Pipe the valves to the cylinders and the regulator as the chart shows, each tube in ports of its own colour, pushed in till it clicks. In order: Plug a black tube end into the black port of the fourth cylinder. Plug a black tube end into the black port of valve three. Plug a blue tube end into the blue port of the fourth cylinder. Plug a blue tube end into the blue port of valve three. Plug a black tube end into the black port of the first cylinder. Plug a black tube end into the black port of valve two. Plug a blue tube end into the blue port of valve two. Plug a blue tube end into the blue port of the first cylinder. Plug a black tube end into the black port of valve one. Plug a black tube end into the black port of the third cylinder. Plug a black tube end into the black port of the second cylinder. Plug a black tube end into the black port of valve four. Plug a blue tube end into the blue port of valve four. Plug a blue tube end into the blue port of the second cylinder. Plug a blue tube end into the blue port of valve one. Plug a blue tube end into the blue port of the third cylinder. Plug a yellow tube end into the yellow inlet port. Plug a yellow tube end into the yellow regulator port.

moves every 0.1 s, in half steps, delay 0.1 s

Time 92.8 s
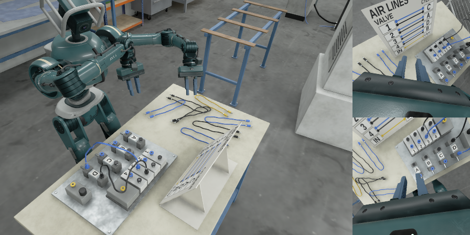C541 R471676493519595477423500436024e423628441 L535676501512577437402499481025e502656603

B511525513
B509520511
B507516508
B505511506
B503507504
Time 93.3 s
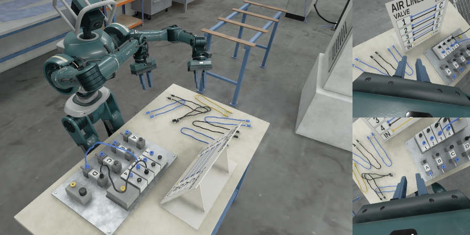C541 R481676504520595477426500433024e436628450 L545676514514577438403499477025e509656614

hold
hold
hold
hold
hold
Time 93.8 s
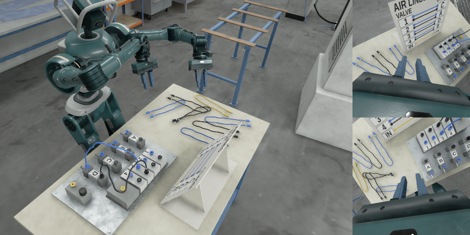C541 R482676504520595478426500433024e436628450 L545676515514577438403500477025e509656615

R500500500500500500504 L496508505506492502504
L493520509515482504500
L485538516528468510500
L480554522539454516500
R498500499 L477562525542448521500
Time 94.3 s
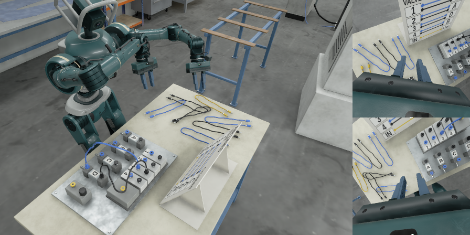C541 R482676504520595478426500433028e436628450 L543684518520588458411499455029e509653611

R498500499500502500500 L476562527541446525500
L476564530539444531500
R500500500 L475566528535442536500e500504446
L475566528531442538500
R498500499 L476562527527444540500
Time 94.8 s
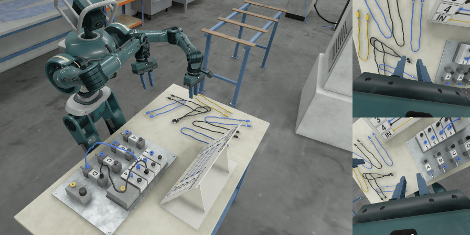C541 R481676504520595477425500434028e436628450 L536702526502600498446499416029e509653598

L475564528521444545500
L475566531518442548500
L478564531511444547500
L478562528507446546500
L476564530501444547500
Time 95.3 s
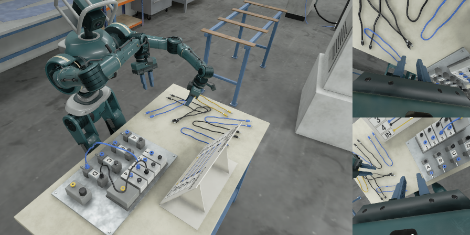C541 R481676504520595477425500433028e436628450 L530719534459591501496499400029e510667595

L476566530497442549500e498562542
L478564528491446547500e492560555
L477564525488450541500
L478566518489462530500
L480566509492474519500
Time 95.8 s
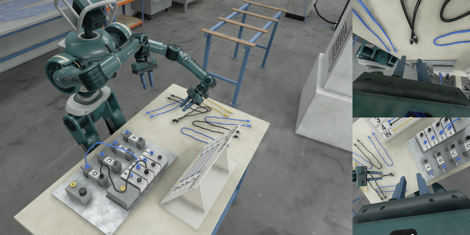C541 R481676504520595477425500433028e436628450 L524737541433568469542500409029e507683608

L484552500494486511500
L490536497
L495516496
hold
hold
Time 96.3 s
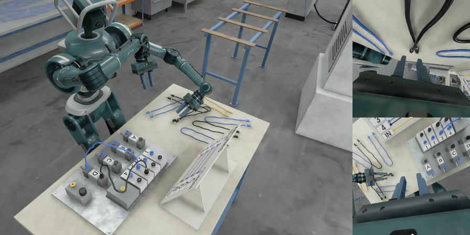C541 R481676504520595477425500433028e436628450 L521745540432564464547500412029e505689609

hold
hold
hold
R498500499 L498498499
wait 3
L491502495502500501500
L476506491
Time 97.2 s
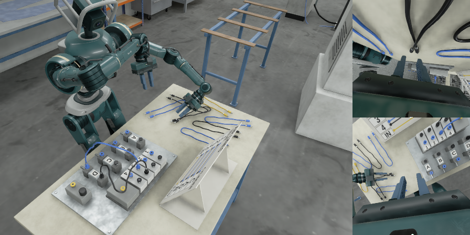C541 R481676504520595477425500433028e436628450 L520745540432564464547500412029e505689610

L458512485
L447516480501502498500
L453518483
L466520488e498506506
L482524493e498506499
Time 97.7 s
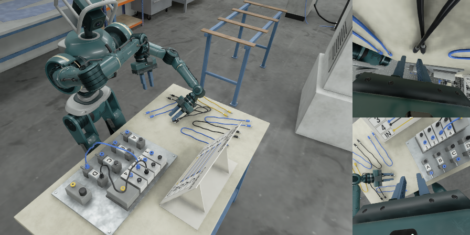C541 R481676504520595477425500433028e436628450 L509750536432565465546501411029e504691613

L493526497
L495522503
L495512509
L492506519
L488502524
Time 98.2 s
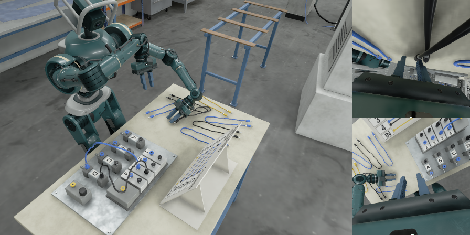C541 R481676504520595477425500433028e436628450 L507754537432565465546500411029e503693614

L487500526
L487496523
L493488515
L503478505499502502500
L520470501499508502500
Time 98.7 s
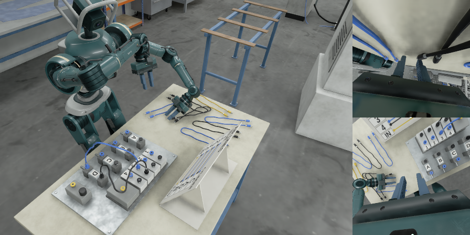C541 R481676504520595477425500433028e436628450 L505751542432564465546500411029e503692620

L536468500500514500500
L550472504500522500500
L561476507500528500500
L552482508500524500500
L533488506500516500500
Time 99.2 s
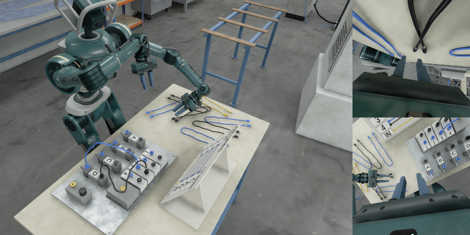C541 R481676504520595477425500433028e436628450 L518744543426564478529500404029e506688605

L516496505
hold
L500500500
hold
L498500499500500500491
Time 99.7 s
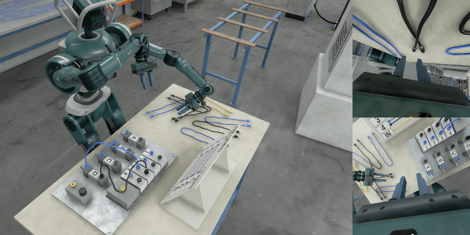C541 R481676504520595477425500433028e436628450 L520744544426564481525500403029e506688602

L493506497500498500500
L485512493500494500500
L472518488501490498500
L463524486501488498500e497508533
L466530488500490500500
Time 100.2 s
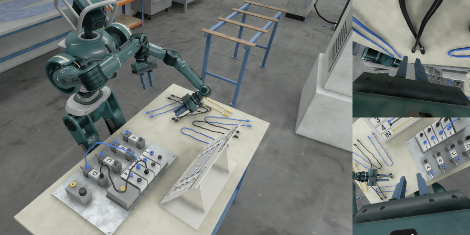C541 R481676504520595477425500433028e436628450 L514747542428565477531501405020e505689607

L478532493500492500500
L490528497
L502522501
L507516503
L509508505
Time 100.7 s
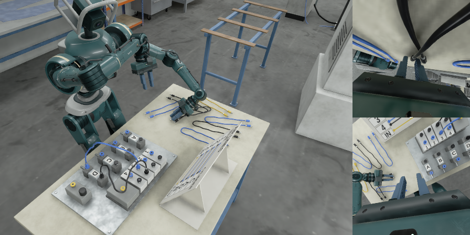C541 R481676504520595477425500433028e436628450 L512754541428565474534501406019e504693608

L511502506
L511502506
hold
hold
L503502502500500500500
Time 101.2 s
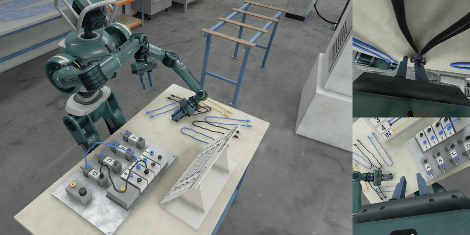C541 R481676504520595477425500433028e436628450 L513754542428565474534500406020e504693607

L502502501500500500480
hold
hold
hold
hold
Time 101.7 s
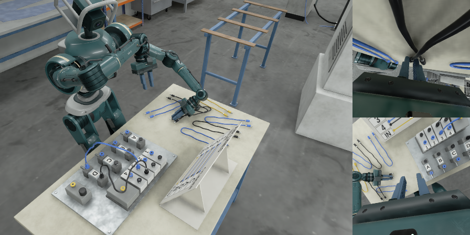C541 R481676504520595477425500433028e436628450 L514754542428564474534500406011e504693607

hold
R500502500500500500507 L500488500
R503502500500498500500 L502472501500498500500
R508508499498486499500 L508446496500492500500
R517518498495470496500 L516426492499486502500
R531532497493446492500 L530412488498476503500e511458532
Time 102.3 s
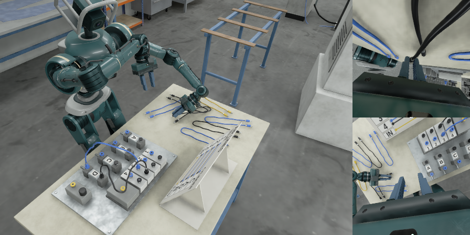C541 R483678504524595478433500426035e436630449 L515744541430565470540500408011e505688611

R543542494493428489500 L539410483499466504500e508460532
R546546493494420485500 L543410481499462504500e505466532
R545544495497420485500 L542414482498464503500e502472530
R545542495497422485500 L542416482496464502500e502468530
R545544495500420484500 L544416484498462503500
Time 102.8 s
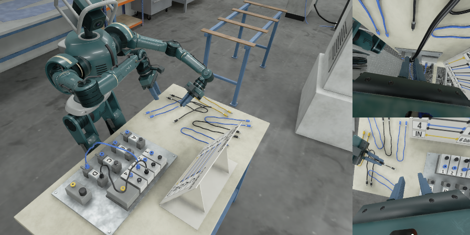C541 R495690502544590499497500400035e432643439 L526720537442562447567500426011e507679620

R545544495502422484500e469554465 L542418482498464503500
R546542493504422485500 L542416482496464502500
R543542494506424487500 L541418484497464500500
R542542495507426488500 L539422483499466502500
R540542501507432488500 L531426484497470500500
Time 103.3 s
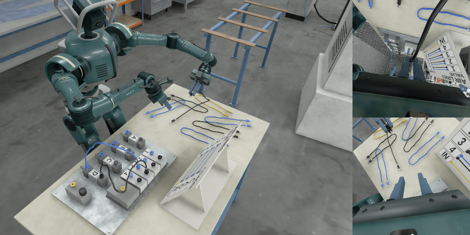C541 R506702501542584535564501423035e427659432 L537698532462559429588500452011e507670625

R537542509507440491500 L518430487497474500500
R528542520506452492500 L504436488497480500500
R523542526505462494500 L492444491499486502500
R520544529504468495500e518522517 L485448490499488502500e496472515
R519544531505468497500e532532531 L485446490500490500500
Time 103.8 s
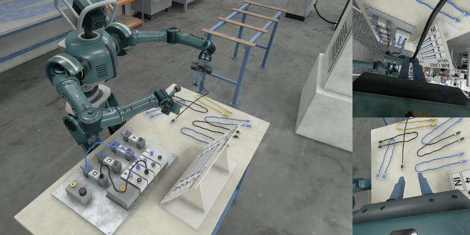C541 R514714506527579556590500457035e434670438 L538681529474558422595500469011e506664629

R522544530504468498500e537540540 L483444489500490500500
R522546533504468498500e539540547 L483444489498488499500
R522546530505468497500e540536550 L485446490497488500500
R520542529504470498500e538526551 L485448490499490502500
R515534522504476498500 L486458492500492500500
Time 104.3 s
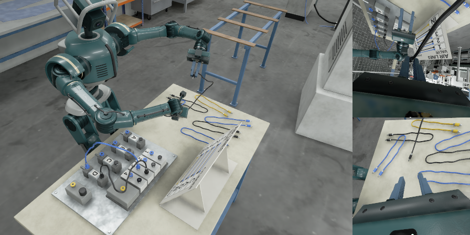C541 R519726514509575565599500485035e445680450 L534666526482557420598500479011e505656631

R510522516503484500500 L491472495500494500500
R505514509501492498500 L496484499
L498496499
R500500500500500500500
hold
